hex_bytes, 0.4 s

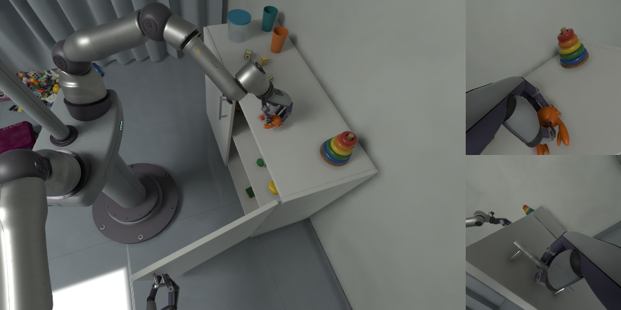R -167 882 -8, -14 17 97, 99 0 14, 7, tips 17 40 137, 23 63 138, 5 63 138, -13 63 133. L 222 696 540, 6 100 -5, -95 4 -32, 38, tips 16 -20 137, 25 -75 138, 6 -74 138, -13 -68 134. Camera 1551, 7 88 47, 100 -8 0

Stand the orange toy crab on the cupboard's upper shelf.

800801800800800800F0D80080080080080080080080080080080080068BBCE7D47E97C27B2C80800800800800800800800800800800800800
